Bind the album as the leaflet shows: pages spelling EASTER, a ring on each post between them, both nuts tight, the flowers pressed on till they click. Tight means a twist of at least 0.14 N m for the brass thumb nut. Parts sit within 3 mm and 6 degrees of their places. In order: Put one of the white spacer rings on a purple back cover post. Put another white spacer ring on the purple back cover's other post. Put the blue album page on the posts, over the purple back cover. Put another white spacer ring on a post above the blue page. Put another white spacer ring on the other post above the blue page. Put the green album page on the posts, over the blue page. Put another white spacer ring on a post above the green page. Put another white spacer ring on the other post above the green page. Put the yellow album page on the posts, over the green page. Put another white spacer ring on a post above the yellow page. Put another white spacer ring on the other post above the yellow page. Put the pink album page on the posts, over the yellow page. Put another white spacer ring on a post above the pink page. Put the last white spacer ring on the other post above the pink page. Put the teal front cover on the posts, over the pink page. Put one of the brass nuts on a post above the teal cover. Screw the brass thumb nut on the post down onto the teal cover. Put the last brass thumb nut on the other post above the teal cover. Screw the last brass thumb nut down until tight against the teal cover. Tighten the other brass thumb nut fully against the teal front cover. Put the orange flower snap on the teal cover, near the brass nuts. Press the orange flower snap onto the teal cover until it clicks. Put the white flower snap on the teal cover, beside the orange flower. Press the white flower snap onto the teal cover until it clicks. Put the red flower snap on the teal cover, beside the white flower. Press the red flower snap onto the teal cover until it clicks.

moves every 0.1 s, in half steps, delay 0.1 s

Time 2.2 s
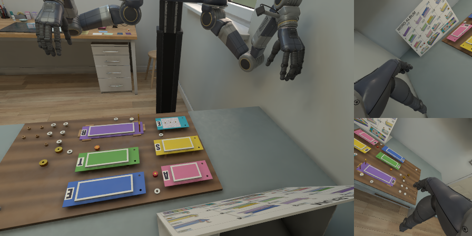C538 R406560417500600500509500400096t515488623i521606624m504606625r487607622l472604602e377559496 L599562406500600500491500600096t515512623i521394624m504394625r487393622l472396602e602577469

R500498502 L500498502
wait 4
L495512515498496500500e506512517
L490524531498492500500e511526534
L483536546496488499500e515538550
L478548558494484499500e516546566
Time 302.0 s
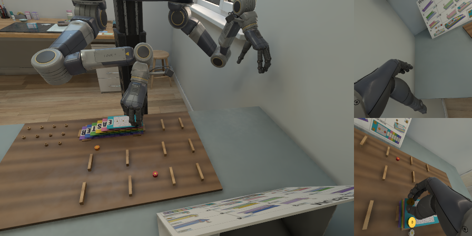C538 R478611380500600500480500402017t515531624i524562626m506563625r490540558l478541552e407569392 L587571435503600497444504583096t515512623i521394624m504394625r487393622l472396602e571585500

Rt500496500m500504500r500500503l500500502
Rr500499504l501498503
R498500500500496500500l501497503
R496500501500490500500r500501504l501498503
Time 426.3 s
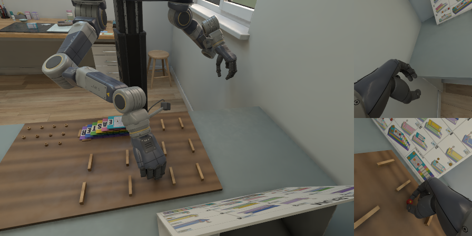C538 R498622332501600500557500418004t515533624i516560626m506544571r490540563l479539556e414573393 L569593454508599492426511567030t515476625i524431625m506431626r490460566l479461560e563588539

Ri500494499m500500497r500501498
hold
R498492502t500506498
R498480500
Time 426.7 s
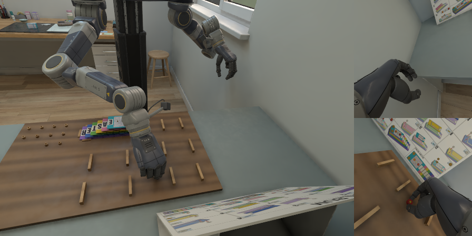C538 R498622332501600500558500418004t515533625i515560626m506544568r490541561l479540555e414573393 L569593454508599492426511567030t515476625i524431625m506431626r490460566l479461560e563588539

R500458500
R497440505
R480430523500498500500e474472491
R462432545500496500500
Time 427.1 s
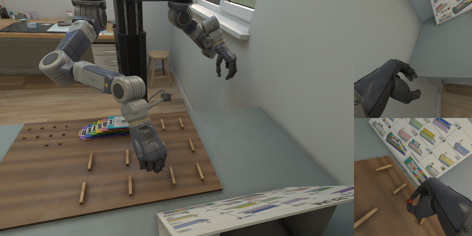C538 R497612333501600500558500418004t515533624i515560626m506544568r490541561l479540555e413570392 L569593454508599492426511567030t515476625i524431625m506431626r490460566l479461560e563588539

R444456565500496500500
R433482578500494500500
R428496585502492502500e419522532
R428500587502492502500t501507498i501492497e420520537
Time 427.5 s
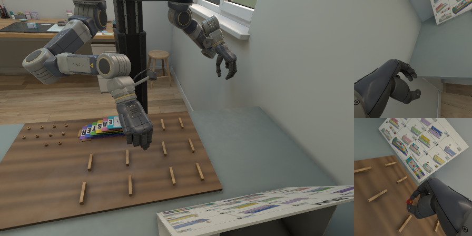C538 R485604348501600499561499421004t515533624i515560626m506544568r490541561l479540555e399570395 L568593454508599492426511567030t515476625i524431625m506431626r490460566l479461560e563588539

R428502587502494502500t501508498m500500499r499501499l500500499e424522545
R428502587500494502500t501509498i502491497m500500498r499501498l500501498e427524552
R428500587500492502500t500508498i501492498e430522558
R430500584502492500500m500501498r500501498e434522565
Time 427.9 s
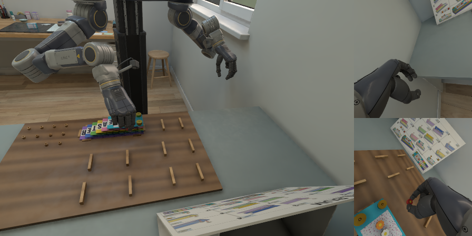C538 R469604366500600499565499424004t515533624i516560626m506544567r490542559l478541553e381575405 L568593454508599492426511567030t515476625i524431625m506431626r490460566l479461560e563588539

R442502572502494500500t501508498e445518561
R455504557502496502500e459512548
R473510534502496502500
R487512517t500507498
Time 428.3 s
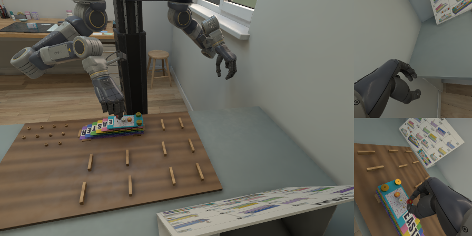C538 R458605380500600499568499426004t515534624i515560626m506545565r490543558l478541553e369579418 L568593454508599492426511567030t515476625i524431625m506431626r490460566l479461560e563588539

R495508505t500506499i501493498
Rt500505499i501494498m500499501r500499501l501499501
Rm500499502
Rt501506498r500499502
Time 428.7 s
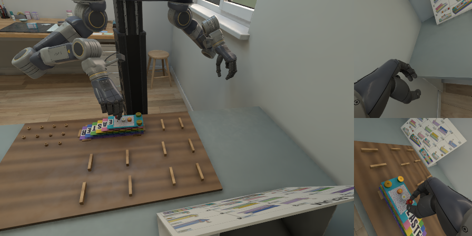C538 R457607381500600500568500427004t515533625i515560626m506544566r490542558l479541553e367580421 L569593454508599492426511567030t515476625i524431625m506431626r490460566l479461560e563588539

Rl500500501
hold
hold
R498508500
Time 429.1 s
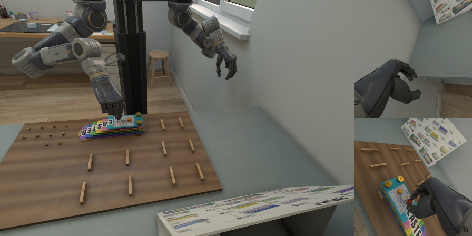C538 R457606381500600500568500427004t515533624i516560626m506544567r490541560l478540554e368580421 L568593454508599492426511567030t515476625i524431625m506431626r490460566l479461560e563588539

R496516499
R496516501
R498512502
R500508500
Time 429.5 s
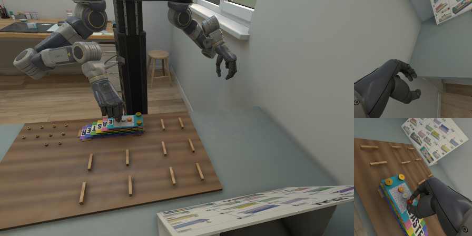C538 R457610381500600500568500427004t515533624i516560626m506544567r490541560l478540554e367582422 L568593454508599492426511567030t515476625i524431625m506431626r490460566l479461560e563588539

hold
R500502502
hold
R498500502
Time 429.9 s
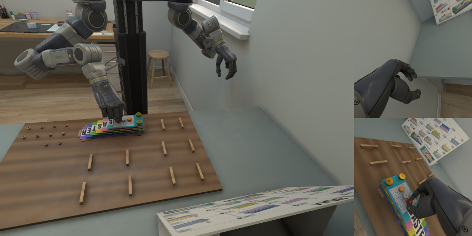C538 R457611381500600500568500427004t515533624i516560626m506544567r490541560l478540554e367583423 L568593454508599492426511567030t515476625i524431625m506431626r490460566l479461560e563588539

R498500502
R498502502
Rt500505499i501496499m500500501
Rt500502500i500499500
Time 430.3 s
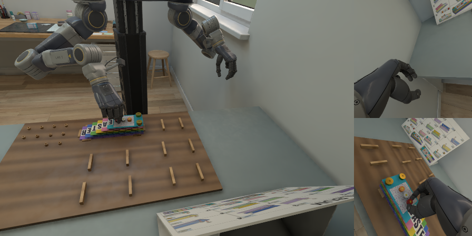C538 R457611381500600500568500427004t515533624i516560626m506544567r490541560l478540554e367583423 L568593454508599492426511567030t515476625i524431625m506431626r490460566l479461560e563588539

Rt500499500i500501500m500500499
Rt500498500i499502500m500500499
Rt500496500i499503500
Rt500496500
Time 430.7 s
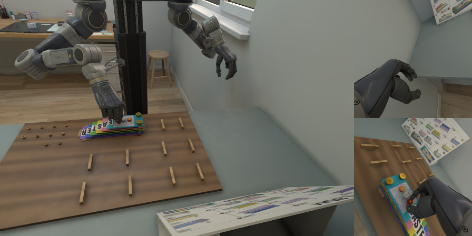C538 R457611381500600500568500427007t515532625i515562626m506544567r490541560l478540554e367583423 L568593454508599492426511567030t515476625i524431625m506431626r490460566l479461560e563588539

Rt500498500i500503500
hold
Ri500502500m500500501r500500501l500500501
Rm500499503r500500502l500500502
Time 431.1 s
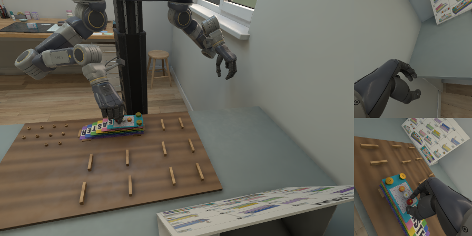C538 R457611381500600500568500427011t515529625i515565626m506544567r490541560l478540554e367583423 L568593454508599492426511567030t515476625i524431625m506431626r490460566l479461560e563588539

hold
Ri500500499m500500502r500500502
Rm500500502
Rm500500502r500500502l500500501
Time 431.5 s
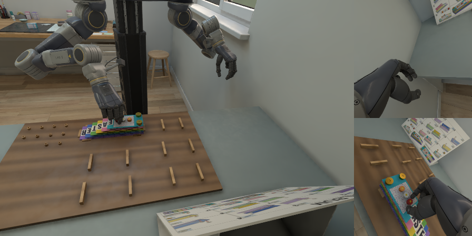C538 R457611381500600500568500427010t515529625i515565626m507543570r490541562l478540556e367583423 L568593454508599492426511567030t515476625i524431625m506431626r490460566l479461560e563588539

Rm500500502l501499502
Ri500499500m500500502r500500502l501499503
R500488502m500500502
R500478502t500505500i500497500m500500502r500499502
R502482500i500496500
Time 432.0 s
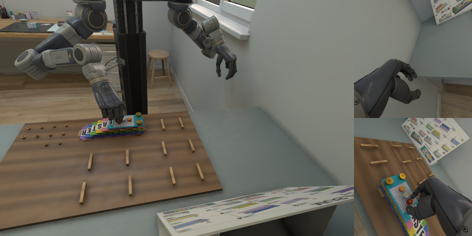C538 R457610381500600500568500427010t515529625i515565625m507543573r490541565l479539559e367583423 L568593454508599492426511567030t515476625i524431625m506431626r490460566l479461560e563588539

R503492497t500505500i500496500
R503498497t500505500i500496500
R503498497t500505500i501496500
R505498497t500505500i501496500
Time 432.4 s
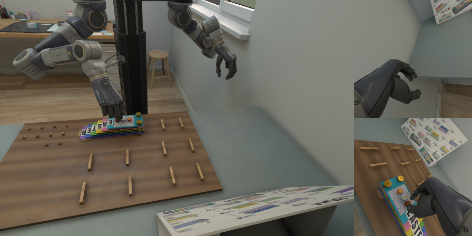C538 R458608380500600500568500427002t515535625i516560625m507543574r490540566l479539559e368581421 L569593454508599492426511567030t515476625i524431625m506431626r490460566l479461560e563588539

R505498497t500505500i501496500
R502500500t500505500i500496500
R498502502i500496500
R498506502i500495500
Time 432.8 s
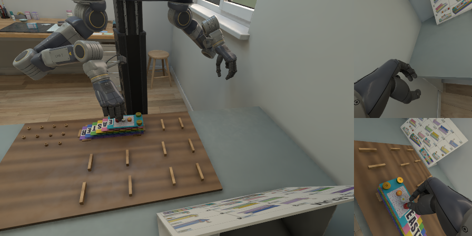C538 R459608380500600500568500427000t515541625i517556625m507543574r490540566l479539560e369581420 L569593454508599492426511567030t515476625i524431625m506431626r490460566l479461560e563588539

R498508502t500503499i500497499
R498510500t500509497i501492497m500500498r500500498l500500498
R500516500t500508497m500500497r500500497
R498518500t501507498i501495498m500500497r500500497l500500497
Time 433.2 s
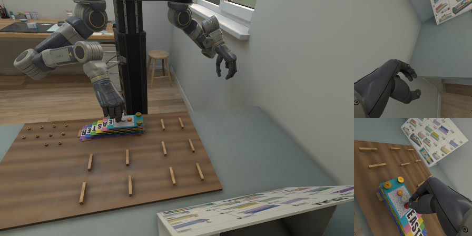C538 R459608380500600500568500427000t515542625i516552626m507543573r490540566l479539559e369582420 L568593455508599492426511567030t515476625i524431625m506431626r490460566l479461560e563588539

R498520500t501502500i500499500
R498524498t501502499m500500501r500501500l501500500
R498526498t501505498i501496499r500500501
Rt501506498i501494498m500501500r500501500
